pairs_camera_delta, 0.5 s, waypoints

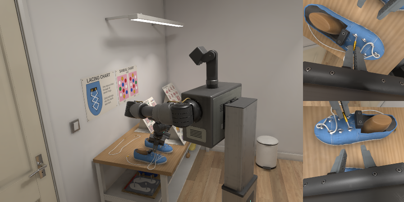R 52 344 1695, -41 89 -19, -89 -35 27, 36. L 23 361 1602, -17 88 45, 97 23 -8, 5. Base. Camera 852, -7 -96 -25

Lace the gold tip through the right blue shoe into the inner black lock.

R: position x=+0 y=+1 z=+2 rotation rx=+0.9 ry=-0.4 rz=+0.5 | L: position x=+1 y=+3 z=-1 rotation rx=-8.2 ry=-6.5 rz=+4.1 grip=-5
